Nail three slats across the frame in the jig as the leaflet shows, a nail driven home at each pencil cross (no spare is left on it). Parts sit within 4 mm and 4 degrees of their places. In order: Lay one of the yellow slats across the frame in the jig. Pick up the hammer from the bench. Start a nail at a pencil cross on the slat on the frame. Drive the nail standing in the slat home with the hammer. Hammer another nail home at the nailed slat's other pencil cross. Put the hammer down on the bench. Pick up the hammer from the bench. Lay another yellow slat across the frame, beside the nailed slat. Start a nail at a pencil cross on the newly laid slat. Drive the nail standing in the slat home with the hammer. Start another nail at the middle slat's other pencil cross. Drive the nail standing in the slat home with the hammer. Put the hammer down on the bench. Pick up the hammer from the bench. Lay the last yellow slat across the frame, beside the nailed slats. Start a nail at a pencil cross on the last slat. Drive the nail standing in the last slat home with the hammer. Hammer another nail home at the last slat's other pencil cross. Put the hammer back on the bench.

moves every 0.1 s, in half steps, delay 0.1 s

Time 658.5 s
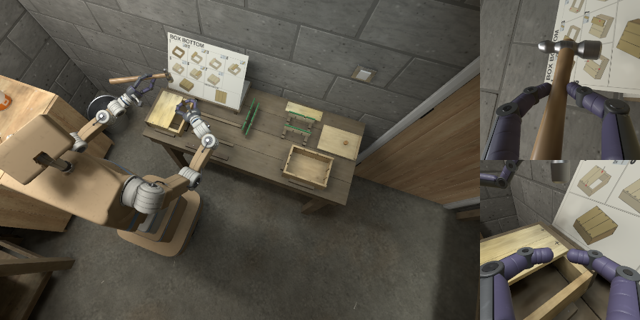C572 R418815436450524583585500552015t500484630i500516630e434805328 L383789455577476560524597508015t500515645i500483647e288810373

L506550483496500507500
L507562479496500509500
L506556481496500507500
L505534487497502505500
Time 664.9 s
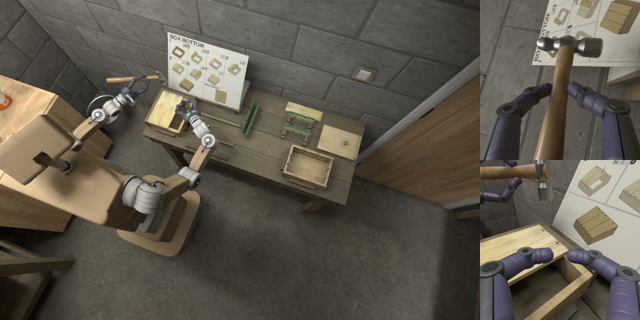C572 R418815436450524583585500552015t500484630i500516630e434805328 L371794462576473560532595501015t500516645i500484646e282811374

L511616470498500528500
L517696451499500549500
L501538488500500508500
L484334535501500459500
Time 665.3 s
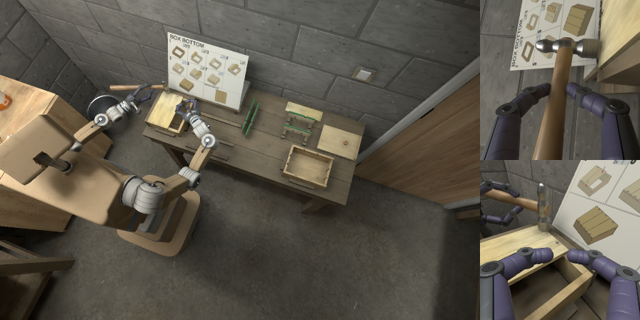C572 R418815436450524583585500552015t500484630i500516630e434805328 L373817456579488560515599500015t500516645i500485646e281812372

L483330537503500460500e507484532
L492446506503500488500e498492516
L511618470500500529500
L519696451497500549500
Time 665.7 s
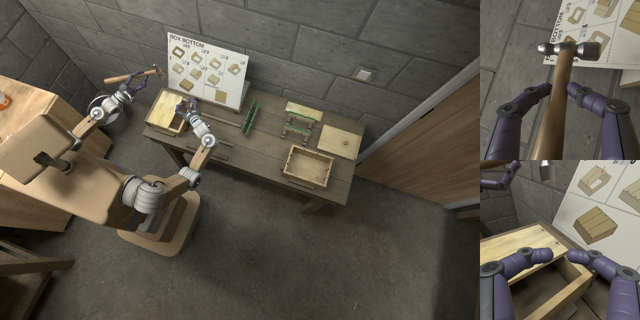C572 R418815436450524583585500552015t500484630i500516630e434805328 L371796462576474560531595502015t500516645i500484647e282810375

L501544486500500510500
L484334535503500460500
L483330537503502460500
L491436510t500474487i500539475
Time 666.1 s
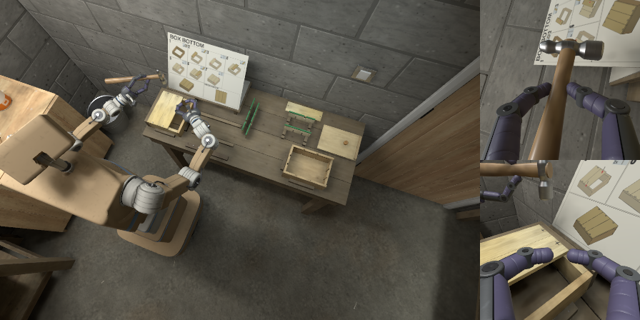C572 R418815436450524583585500552015t500484630i500516630e434805328 L371794462575473560533595502015t500515644i500483647e282810374

L498516491499500504500
L504548484499500512500
L504558482501500515500
L504550484501500513500
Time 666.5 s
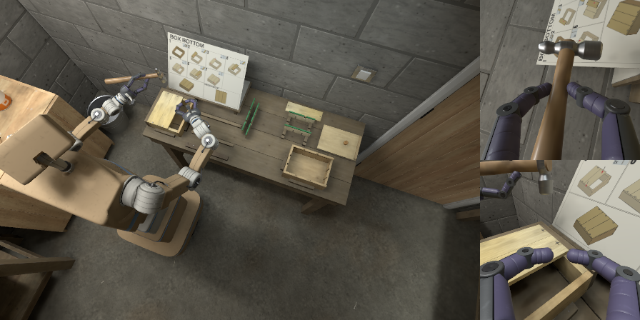C572 R418815436450524583585500552015t500484630i500516630e434805328 L371800461577477560529596501015t500516645i500484647e281810374

L502528490500500508500
hold
hold
L498494498
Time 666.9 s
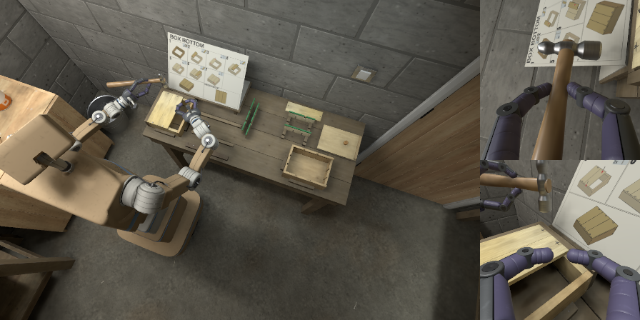C572 R418815436450524583585500552015t500484630i500516630e434805328 L372806459578481560523597501015t500516645i500484647e281811373

R501496496 L497494497
R509494486494512499500 L488488489500498502500
R518492475488522497500 L478482479499494506500
R521490470486528497500 L471478473498494508500
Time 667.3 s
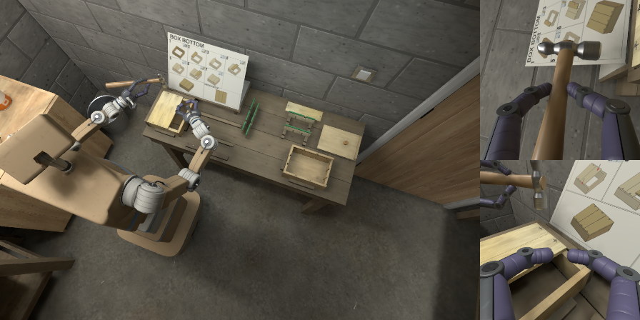C572 R420814434455527585588501547015t500484630i500516630e433806327 L370805458578483561521598501015t500516645i500484647e279811372

R523490470486528497500 L471478475501496506500
R525490473486530499500 L472478477501496506500
R525492473486530499500 L474478478500494508500
R523490472486528497500 L474480478500494508500
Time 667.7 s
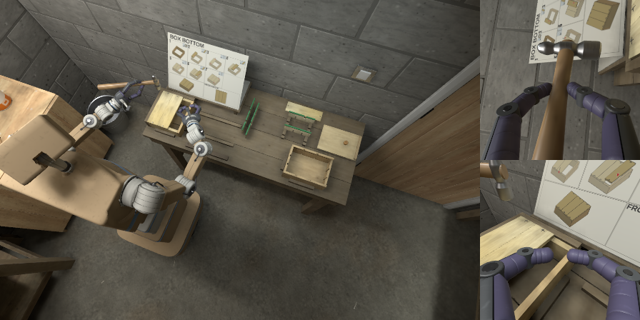C572 R426813429474537589596504527015t500484630i500516630e428811320 L364801453576488564515599501015t500516645i500484647e273813367

R523490472486528497500 L475480476501494506500
R523490472486528497500 L473478475501496506500
R525490473486530497500 L473478475499496506500
R525490473486530497500 L472480477498494508500
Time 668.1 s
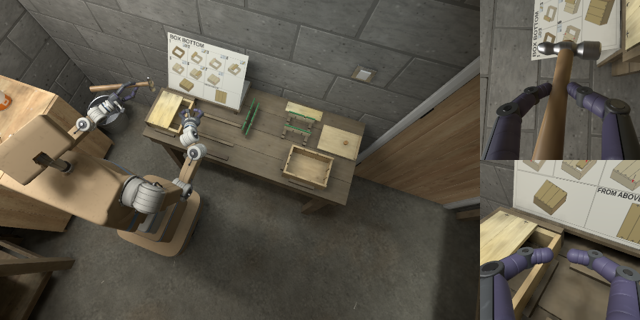C572 R432812423494547588600503505015t500484630i500516630e423813317 L358798448574494567508600501015t500516645i500484647e267813363

R525490473486528497500 L474480478500494508500
R525490473486528497500 L475480476501496506500
R522490474488526497500 L477480476501496506500
R514494483492516498500 L487484487
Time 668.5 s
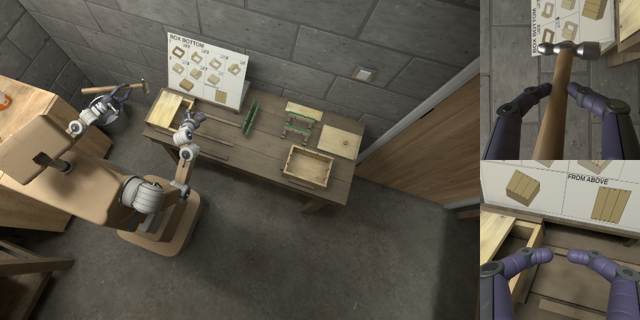C572 R438811417515556581598500482015t500484630i500516630e423814314 L351794443571500570501600500015t500516645i500484647e261813358

hold
R502496498500502500500 L500496498
R500496498
hold
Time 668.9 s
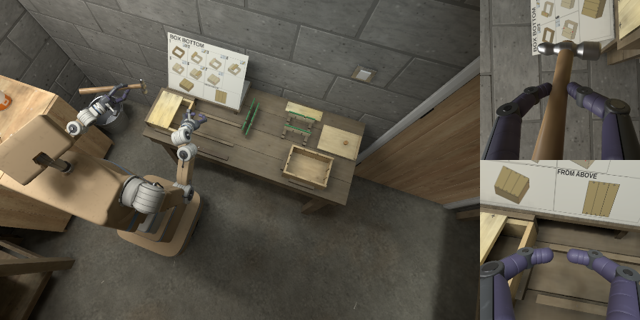C572 R439811416517557580598500479015t500484630i500516630e426813313 L351794443571500570500600500015t500516645i500484647e260813358

hold
hold
Rt500497503i500502503
Rt500486512i500514512
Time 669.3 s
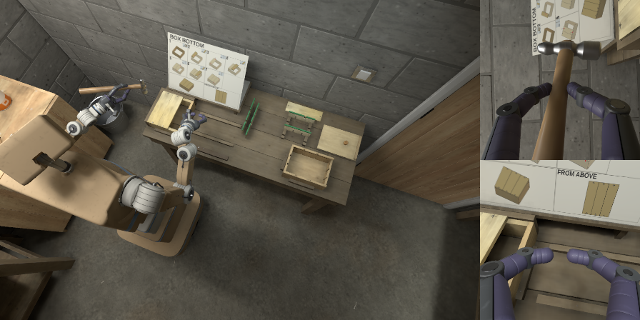C572 R439811416517557580598500479015t500484630i500516630e426813313 L351794442571500570500600500015t500516645i500484647e260813358

Rt500467518i500535518
Rt500450514i500548514
Rt500460506i500544505
Rt500475499i500528498
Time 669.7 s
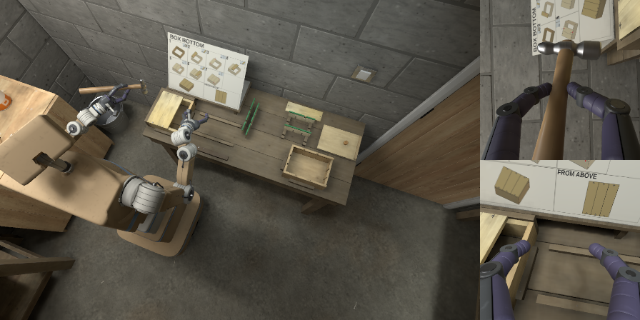C572 R439811416517557580598500479094t500444649i500554649e426813313 L351794443571500570500600500015t500516645i500484647e260813358

Rt500488497i500513497
hold
hold
R498494498 L500492498
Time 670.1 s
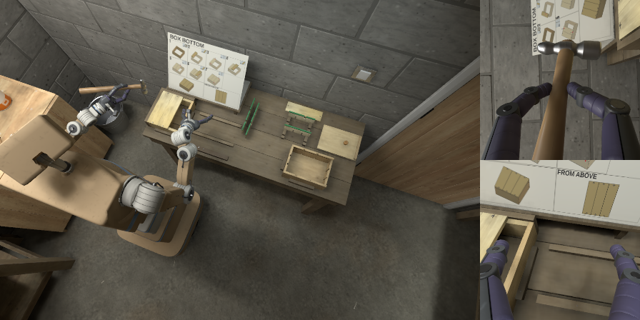C572 R439811416517557580598500479126t500426646i500573647e426813313 L351794443571500570500600500015t500516645i500484647e260813358

R498484498e472492504 L500482498e503488505
R500468498e454478502 L498466498e504472501
R501452496e456462504 L498452498e506460499
R501446496e470456507 L499446496e506458501
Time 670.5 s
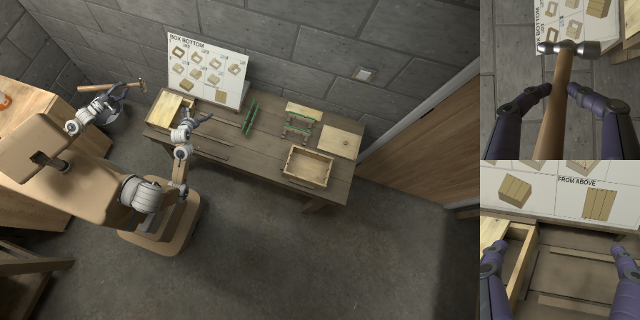C572 R439806416517557580598500479126t500425646i500573646e420811314 L351789443571500570500600500015t500516645i500484647e261810358

R503448497e480456508 L500446498e505458503
R502454498e487458505 L500452498e506460501
R500466498e485460501 L500464498e507462497
R501482496e482470498 L500480498e506472493
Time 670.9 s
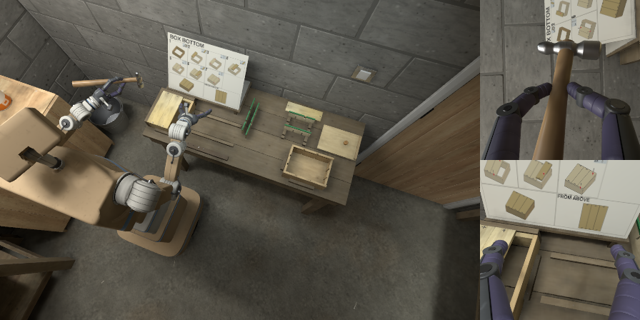C572 R439796416517557580598500479126t500425646i500573646e413802316 L351779443571500570500600500015t500516645i500484647e261801358

Re488486499
hold
hold
hold
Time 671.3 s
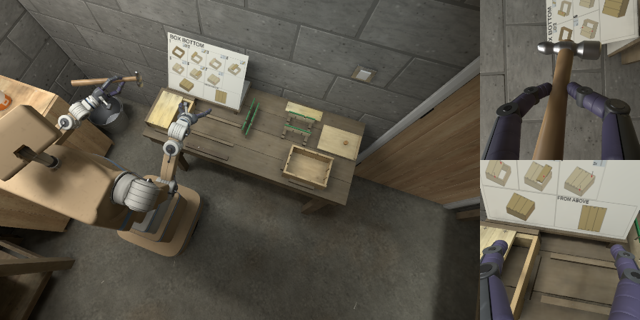C572 R439795416517557580598500479126t500425646i500573646e409798315 L351778443571500570500600500015t500516645i500484647e262797357

hold
B500499500
B500495500
L501494496 B499489500
